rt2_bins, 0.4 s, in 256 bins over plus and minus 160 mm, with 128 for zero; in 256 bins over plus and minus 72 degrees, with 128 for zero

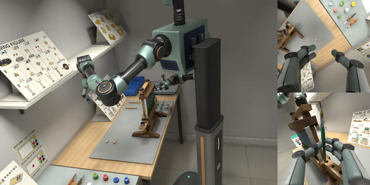R 392 -98 243, 29 95 -7, 94 -30 -19, 4, tips 0 -11 145, 12 10 146, -12 10 146. L 409 435 417, 0 0 -100, 35 94 1, 41, tips 0 29 145, 12 -29 147, -12 -28 146. Base. Camera -661 1116 992, 64 -64 -42, -74 -65 -15

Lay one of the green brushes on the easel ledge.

0 128 140 119 129 111 144 255 128 128 128 128 128 128 128 128 128 128 128 128 128 128 128 172 128 128 128 128 128 128 128 128 128 128 128 128
